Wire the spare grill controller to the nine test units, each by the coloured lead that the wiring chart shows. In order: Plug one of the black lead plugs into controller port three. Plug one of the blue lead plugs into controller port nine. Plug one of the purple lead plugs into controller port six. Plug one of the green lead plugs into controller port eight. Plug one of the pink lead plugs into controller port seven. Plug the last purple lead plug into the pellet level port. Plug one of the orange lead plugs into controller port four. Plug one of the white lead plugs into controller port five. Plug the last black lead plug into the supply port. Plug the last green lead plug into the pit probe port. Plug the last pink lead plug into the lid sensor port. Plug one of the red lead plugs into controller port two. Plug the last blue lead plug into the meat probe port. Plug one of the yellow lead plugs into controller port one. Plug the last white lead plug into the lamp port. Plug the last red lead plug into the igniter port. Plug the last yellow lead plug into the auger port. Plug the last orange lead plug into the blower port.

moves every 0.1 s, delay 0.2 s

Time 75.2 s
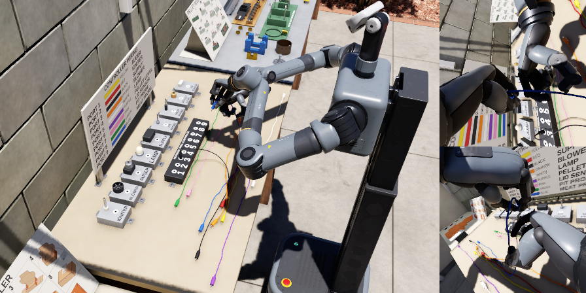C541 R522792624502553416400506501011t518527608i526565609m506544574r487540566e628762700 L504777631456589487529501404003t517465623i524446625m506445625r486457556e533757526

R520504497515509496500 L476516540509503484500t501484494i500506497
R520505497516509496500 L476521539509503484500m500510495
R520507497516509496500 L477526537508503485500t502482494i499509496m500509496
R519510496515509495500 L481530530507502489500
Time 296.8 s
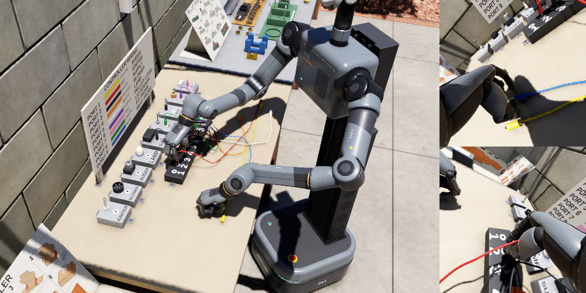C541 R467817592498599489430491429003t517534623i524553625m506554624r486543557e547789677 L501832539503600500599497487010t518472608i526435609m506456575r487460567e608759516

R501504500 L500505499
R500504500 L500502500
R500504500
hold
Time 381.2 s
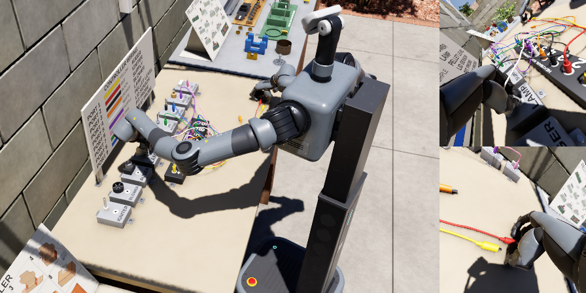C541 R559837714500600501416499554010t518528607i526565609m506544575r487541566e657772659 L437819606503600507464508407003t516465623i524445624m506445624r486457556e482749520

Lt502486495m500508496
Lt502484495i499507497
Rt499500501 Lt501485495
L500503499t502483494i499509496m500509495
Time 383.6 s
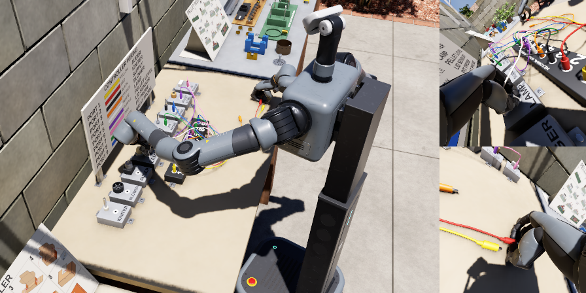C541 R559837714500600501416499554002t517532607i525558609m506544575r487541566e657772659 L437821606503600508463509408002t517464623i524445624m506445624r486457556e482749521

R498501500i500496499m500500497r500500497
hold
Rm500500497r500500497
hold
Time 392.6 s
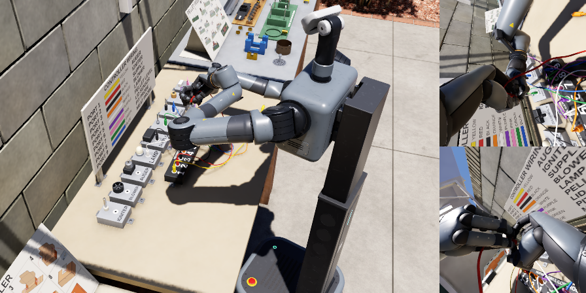C541 R479781634509498400403478492003t516532608i525558609m506545563r486543556e584784660 L484776637438578493508498400003t517462623i524443624m506443625r486457556e478736534

Rt502494500i501506500m500499507r500499505
Rt502495500m500499508r500500506
Rt501497500m500500506r500499505
Rt501498500m500500504r500499505
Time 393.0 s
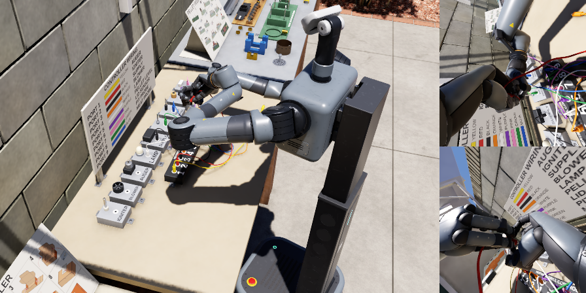C541 R479781634509498400403478492012t517526607i526565609m506543569r487542560e584784660 L484776637438578493508498400003t517462623i524444624m506443625r486457556e478736534

Rr500499504
R499502501t501500500m500500502r500499502 L501499500
R496504502t500501500 L503497500
R495505508 L504495500
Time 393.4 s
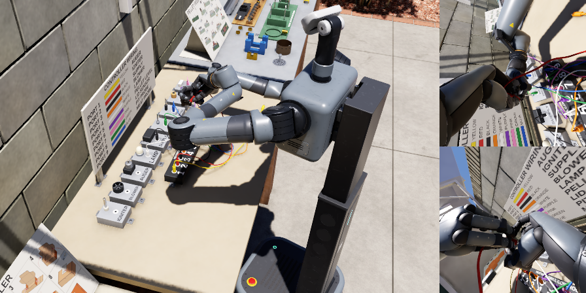C541 R479781634509498400403478492014t518524608i526565609m506543574r487541566e584784660 L484776637438578493508498400003t517462623i524443624m506443625r486457556e478736534

R495506518t499503500 L504495500
R495505523t499503500
R496503523 L501499501
R498501516 Lt500483493i500506498m500511494
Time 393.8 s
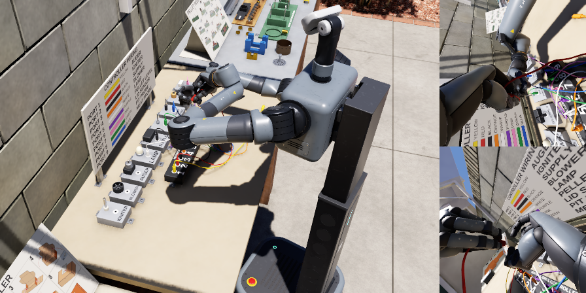C541 R476784640509498400403479492012t518526608i526565609m506543575r487540566e580782661 L485774637438578493508498400003t517462623i524444624m506443625r486457556e478735535

R500500507
L501499499
hold
R500500500
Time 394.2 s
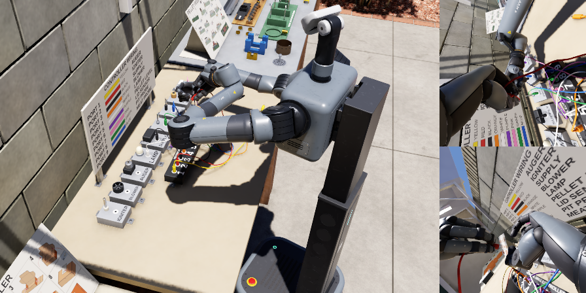C541 R475784645509498400403478492010t517527608i526565609m506543575r487540566e576778663 L485774637438578493508498400002t516462623i524444624m506443624r486457556e478735535

hold
R502500502 L498500498501499500500
R506500503502501499500 L495501494502496499500
R513501507505503498500 L491501486503492499500
R519502512508505497500e531506512 L486501478505488499500
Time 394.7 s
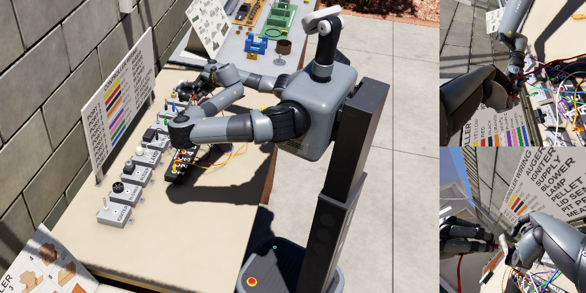C541 R476784646509498400403479492010t517527608i526565609m506543575r487540566e577779663 L485774637438578493509498400002t516462623i524444624m506442624r486457556e478735534

R524502515510505496500 L482502474506485499500
R527502516511505495500 L480503471506483499500
R527503517511506495500 L479503470507482499500
R526503518511506495500 L479503470507482499500e504502477
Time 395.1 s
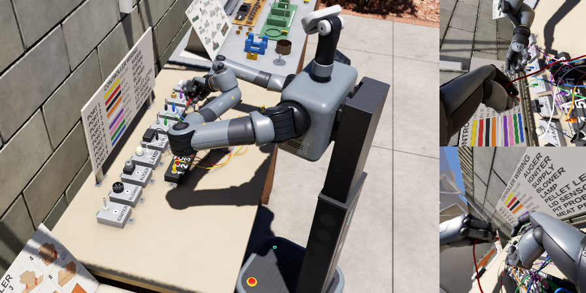C541 R483786651503509400401483496010t517527608i526565609m506543575r487540566e588781667 L480775629441580488525505403002t516462623i524444624m506442624r486457556e478737527

R526503517511505495500 L479503470507482498500e504499477
R527503517512505495500 L479503470507483498500e505498477
R527503517512505495500 L479502470507483499500
R526503517511506495500 L479502470506482499500
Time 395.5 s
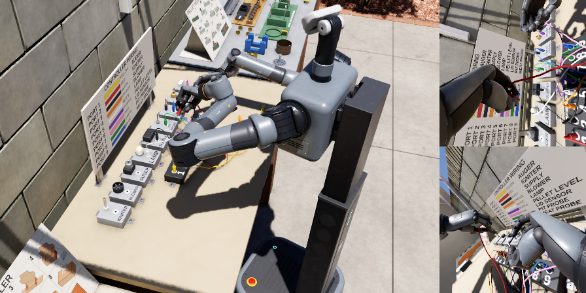C541 R494788659495526403400491503010t517527608i526565609m506543575r487540566e604781673 L471777615447583482550514415002t516462623i524444624m506442624r486457556e480738516

R526503517511506495500 L479503470506482499500
R526503517511505495500 L478503470507483499500
R526503517511505495500 L478503470507483498500
R526504516511505495500 L479502470507482498500e507494481
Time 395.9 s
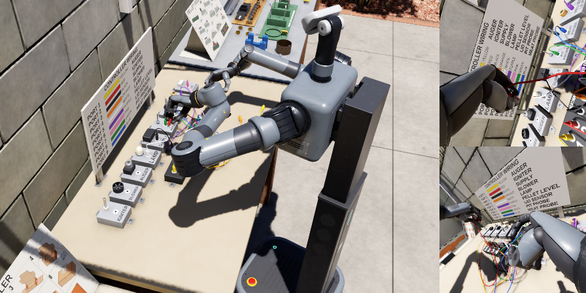C541 R505790667489543410401497510010t517527608i526565609m506543575r487540566e619777676 L462778602454586477571520433002t516462623i524444624m506442624r486457556e483738506

R526503516511505495500 L479502469507482499500e507492483
R526503516511506495500 L479503470506483499500e507492484
R526503517512506495500 L479503470506483499500
R526504517511505495500 L479503469507482499500
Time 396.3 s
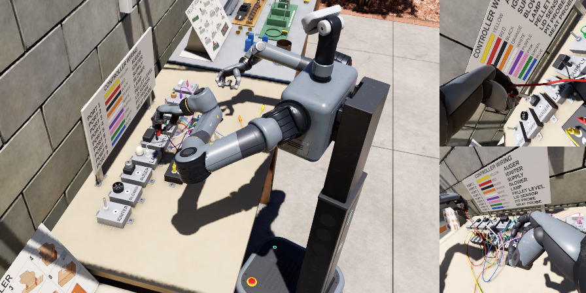C541 R517792675486558420402502518010t517527608i526565609m506543575r487540566e632771678 L453779588462590476587525457002t516462623i524444624m506443624r486457556e487736498

R526504516511505495500e526481499 L478504469507482499500
R525504516511506495500 L478506470507483498500
R525505516511506495500 L479507470507483498500
R525507515512505495500 L479507469507482499500
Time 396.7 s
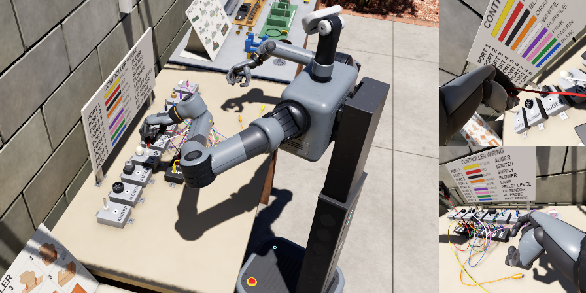C541 R528794683484572432404504527010t517527608i526565609m506543575r487540566e644764678 L444781575471593477595526484002t516462623i524444624m506443624r486457556e491733491

R524510514512505495500 L479508469507482499500
R522513514511506495500 L479508469506483499500e506492491
R522515514511506494500 L479508469506483498500
R521516514511505495500 L478508469507483498500
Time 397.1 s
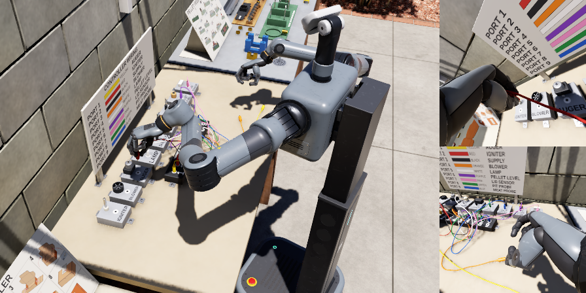C541 R539797690484584448407505536010t517527608i526565609m506543575r487540566e654758675 L435785562479596480596524512002t516462623i524444624m506443624r486457556e494731486

R521516513511505495500 L479508469507483499500
R522516513512506495500 L479509469507482499500
R522517513512506495500 L479509469507482499500t501484494i500505498m500512493
R521517513511506495500 L480509470507483499500
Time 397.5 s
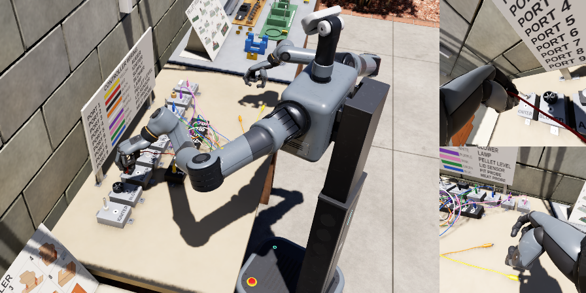C541 R548804697487592464411505545010t517527608i526565609m506543575r487540566e661755671 L426788548486598485590519539002t516462623i524444624m506443624r486457556e496729484

R520518512511506495500 L482514474506486499500
R519518511511505495500 L486521480504489499500
R515520509510505495500 L492530487502493499500
R509523506509504496500 L497537494501497500500e498516505
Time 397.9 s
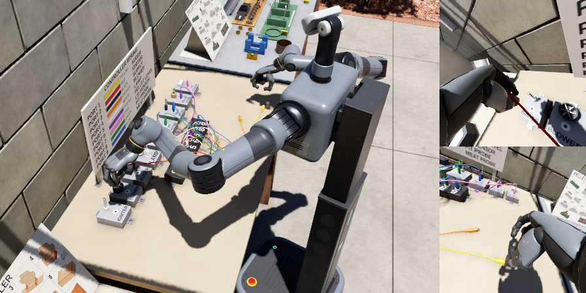C541 R558812703491598481415502553010t517527608i526565609m506543575r487540566e666755665 L418793535490599493578512562002t516462623i524444624m506443624r486457556e497730483

R504526502507504497500 L499539499e498516506
R501526500506503497500 L500535500
R500522499505502497500 L500527500
R500515499504502498500 L500517500500500500500
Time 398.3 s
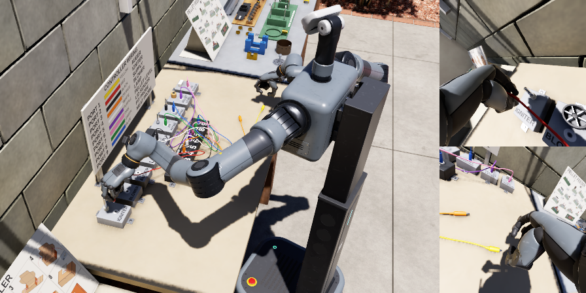C541 R562822706496600495419500559010t517527608i526565609m506543575r487540566e667760660 L416808532492599494574510567002t516462623i524444624m506443624r486457556e496736485

R500509499 L501509500
hold
hold
hold
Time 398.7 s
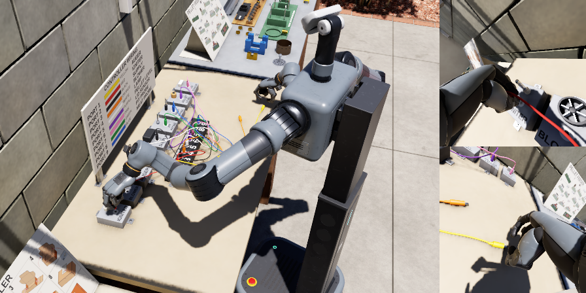C541 R562829706499600501420499561010t517527608i526565609m506543575r487540566e665766657 L416817532492599494574510567002t516462623i524444624m506443624r486457556e495741487

hold
R499504498 L500501500501500500500
R498508495501499500500 L500503500501500501500
R498512493 L500503500501500501500
R498515493500499500500 L501503500
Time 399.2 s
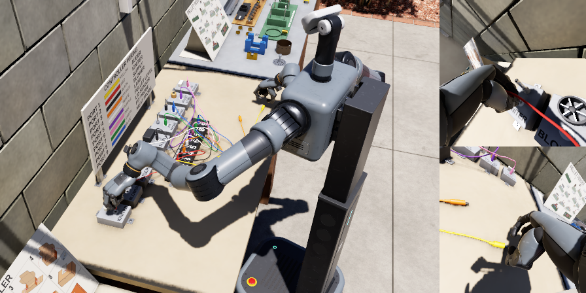C541 R562830705499600501420499560010t517527608i526565609m506543575r487540566e664767656 L416817532492599495574510567002t516462623i524444624m506443624r486457556e496741486

R499514496 L500504500
R500511499 L500505500
R500508500 L500504500
R500505500 L500503500
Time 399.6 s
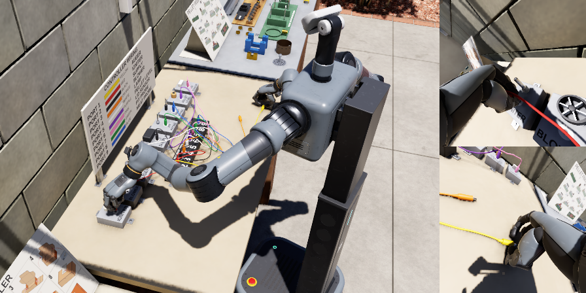C541 R561835703499600501419498559010t517527608i526565609m506543575r487540566e663770654 L416819532491599496573510567002t516462623i524444624m506443624r486457556e496742486

hold
L500502500
hold
hold
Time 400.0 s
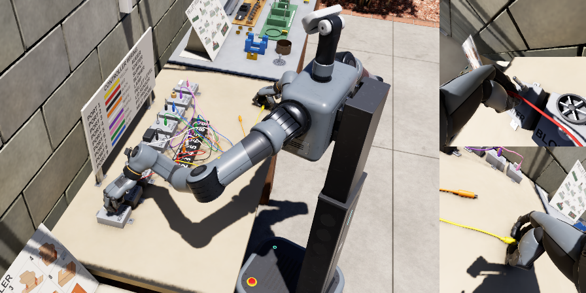C541 R561837703499600501419498559010t517528607i526565609m506543575r487540566e663771654 L416820532490599496573510567002t516462623i524444624m506443624r486457556e496742487

L500504500t501481492i500506498m500513493
L501507500t501480492m500514493
L501510499
L501512499
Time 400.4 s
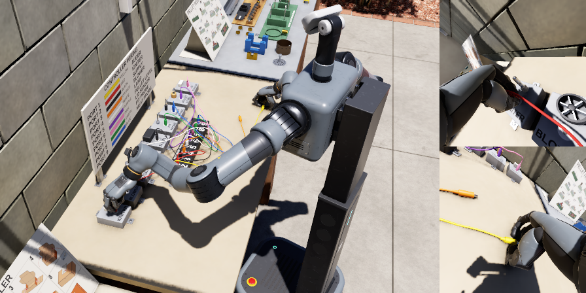C541 R561837703499600501419498559010t517528607i526565609m506543575r487540566e663771654 L416820532490599495573510567002t516462623i524444624m506442624r486457556e496743487

Rt500500501 L501513499
L501512499
hold
Rt500499501
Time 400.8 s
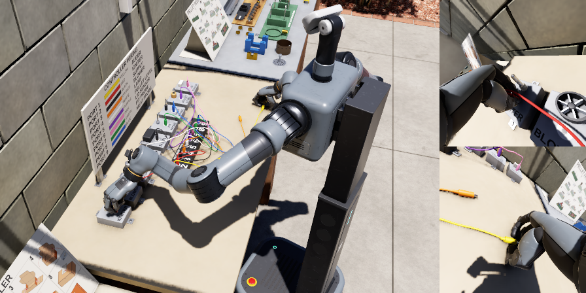C541 R561837703499600501419498559009t517528607i526565609m506543575r487540566e663771654 L416822532490599495573511567002t516462623i524444624m506442624r486457556e496744487

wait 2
R498502500t499504501i499495500 L502512498
R498501500t499504500
Ri500495500
Ri500495500
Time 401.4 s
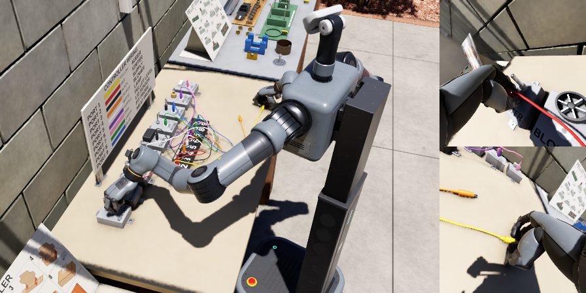C541 R561837703498600501419498559008t518529607i525564609m506543575r487540566e663771654 L416822532489599495573511567002t516461623i524444624m506442624r486457556e496744487

Ri499495500
Rt500497500i500500499
Rt501500499i500499498m500500499r500500499
Rt501502499i500498498m500500497r500500497
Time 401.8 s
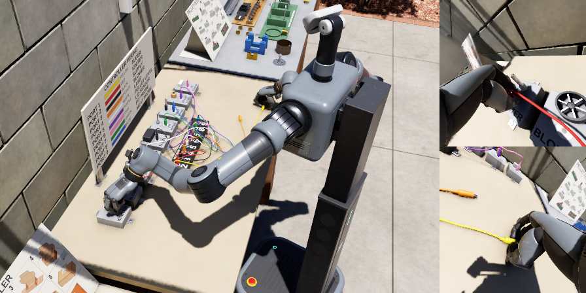C541 R561837703498600501419498559002t517532607i525558609m506543575r487540566e663771654 L416822532489599495573511567002t516461623i524444624m506442624r486457556e496744487

hold
R498501499t500503500i500497500m500500497r500500497
Rm500500497r500500497
Rm500500497r500500497
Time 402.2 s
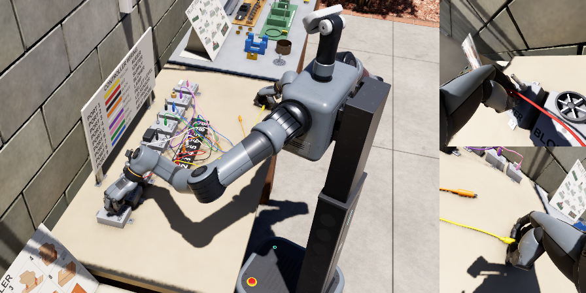C541 R562838703499600501419498559002t517532606i525557608m506543572r487540564e663771654 L416822532489599495573511567002t516461623i524444624m506442624r486457556e496744487

Rt501504500i500497499m500500497r500500497
Rm500500497r500501498
Rm500500497
hold
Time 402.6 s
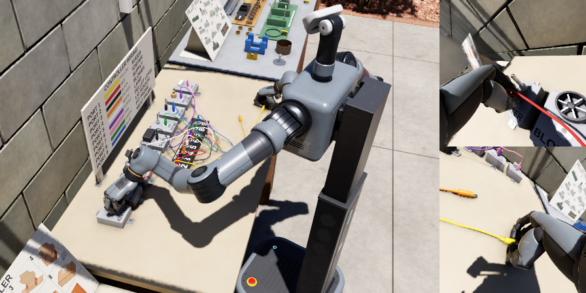C541 R561837703498600501419498559001t517532607i525557609m506544569r487540560e663771654 L416822532489599495573511567002t516461623i524444624m506442624r486457556e496744487

Rm500501498r500501499
hold
hold
R498498500t501506498i500494497 L501506499500500499500t501491497i500503499m500508497
R498494500t501510496i499491495 L500501500500500500500t499500500i500501500m500501500
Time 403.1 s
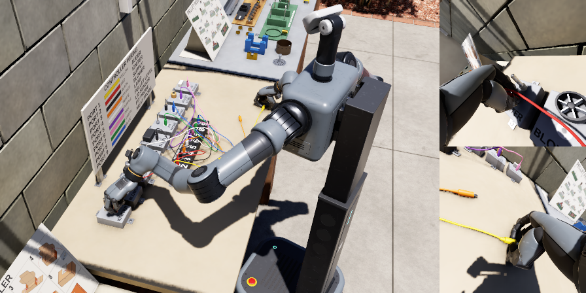C541 R561837703498600501419498559001t517533607i525557609m506544565r487542558e663771654 L416822532489599495573511567002t516461623i524444624m506442624r486457556e496744487

R498488500499499500500i499490495r500501499 L500500500t500501500i500499500m500499500
R500484500497498501500t502510496i499490495m500500499 L500500500t500501500i500498500m500498500
R501481501495497502500t503510496r500501499 L500497500t500501500i500497500m500498500
R500479500493497503500r500500499 L500492501t500502500i500497500m500497500
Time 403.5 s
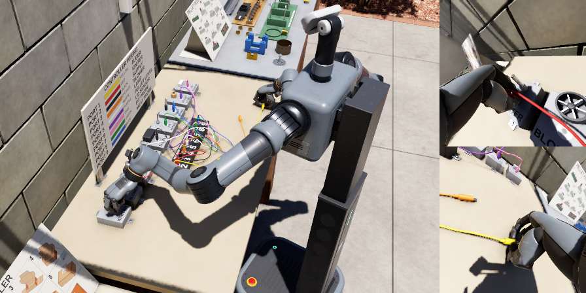C541 R561834703499600500419499558000t516534607i525556608m506545565r487542558e663769655 L416821532489599495573511567005t516464623i524443624m506441624r486457556e496744487

R495479497491496504500 L500480501t500509500i501491500m500492500r500501504
R490480493490495505500 L500468500t500509500i501493500m500491500r500501505e500479493
R486482489489495505500 L501459501500501500500m500495500r500501505
R482483487489494504500 L503455504499502500500m500499500r500501506
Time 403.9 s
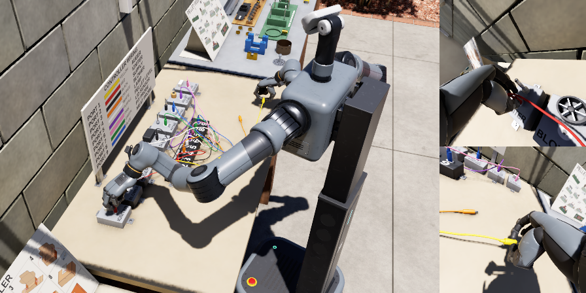C541 R560825702494599488416501554000t516534607i525555609m506545564r486543557e666761660 L416815532489599496573511567017t516469623i525436624m506435624r487458558e496742486

R481483487489494504500 L507459510497505500500t501501500m500501500r500501505
R481484486489495505500 L511467517496510501500m500501500r500501504
R481484486489495505500 L516474524495514501500i500499500
R481484486489494505500 L519479528493516501500
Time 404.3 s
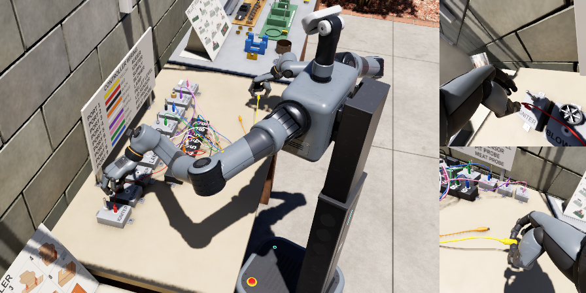C541 R552818696490595472412504547000t516534607i525555609m506545564r486543557e663756668 L418797535488599494577513562024t517473623i525433624m506432624r487460565e497732483

R481484486488494505500 L520481530493517502500
R481484486488495505500 L520481531493517502500
R481484486489495505500 L520481531493517501500e495495505
R481485486489495505500 L521481530493517501500
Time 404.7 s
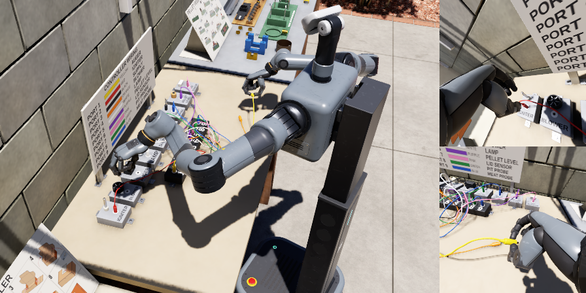C541 R544810689486588455408505539000t516534607i525555609m506545564r486543557e659755672 L426788547483598488589520540025t517473623i525432624m506432624r487460566e497728483

R481485486489495504500 L521481530493517502500
R480484485489494504500 L521482529493517501500
R479485485489494505500 L520481529493517501500
R479486485489495505500 L520481530493517501500
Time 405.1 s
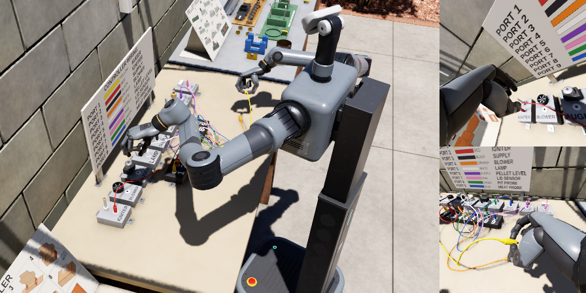C541 R535803682485578440405505531000t516534607i525555609m506545564r486543557e653759675 L435779561477596482596526513025t517473623i525432624m506432624r487460566e495727485

R479488484489495505500 L520483531493517502500
R478489483489495505500 L520486531494517502500
R476491482489495505500t504511495 L521490530494517501500e491502514
R475492481489495505500 L521493530493517501500
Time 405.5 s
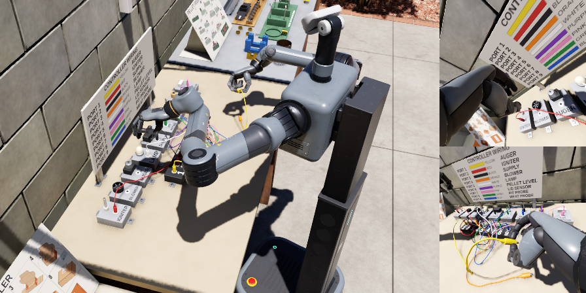C541 R526797674485566426403503522000t516534607i525555609m506545564r486543557e644764677 L443771574470593479595528485025t517473623i525432624m506432624r487460566e492728488

R475493480489495505500 L520495530493518502500
R475494481489495505500 L520495529493517502500
R475493481489495504500 L521494529493517501500
R474492481489495504500 L521495530493517501500
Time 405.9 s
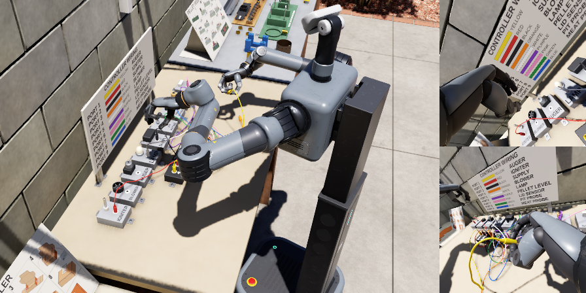C541 R515793665487552415401499514000t516534607i525555609m506545564r486543557e633771677 L451768587461590478587527458025t517473623i525432624m506432624r487460566e488730495

R474493480489495505500 L520495530494517502500e491501519
R475493480489495505500 L520495529494517501500
R475493480489495505500 L520494529493518501500
R474492480490495505500 L521494529493517502500
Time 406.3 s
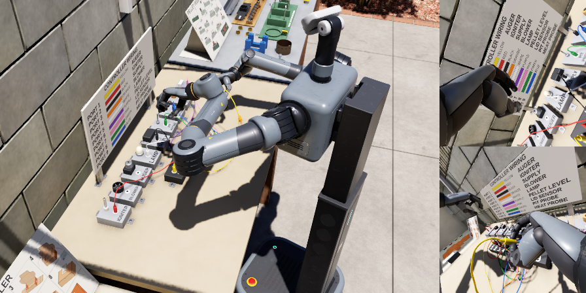C541 R504790656492536407400495506000t516534607i525555609m506545564r486543557e620778676 L460765600454586480572523435025t517473623i525432624m506432624r487460566e484732503

R474493480490495505500 L521495529493517502500
R475493480489495505500 L520495529493517501500
R475493480489494504500 L520495529494517501500e495495523
R474493480489495504500 L520495529494517501500
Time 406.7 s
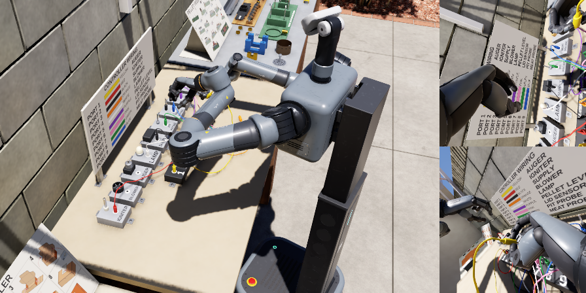C541 R493786647498520402401488500000t516534607i525555609m506545564r486543557e606783672 L469763613447583483552516416025t517473623i525432624m506432624r487460566e480733512

R475493480490495505500 L520495529493518501500
R478494482491496504500 L520494529493518502500
R483495487493497503500 L520494527494516502500
R489497492495498502500 L519495525494515501500
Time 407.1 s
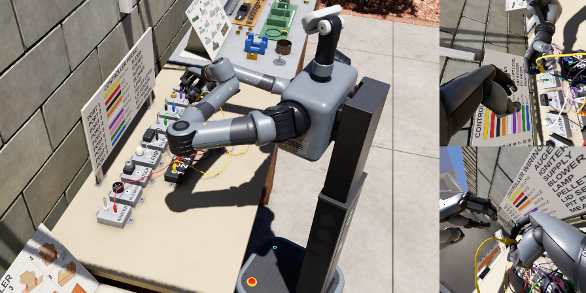C541 R482782638506504400402481494000t516534607i525555609m506545564r486543557e591783665 L477760626442581489528507404025t517473623i525432624m506432624r487460566e478731523

R495498496 L514496519496512501500
L509497513498508500500
L504499506
L501499501500501500500
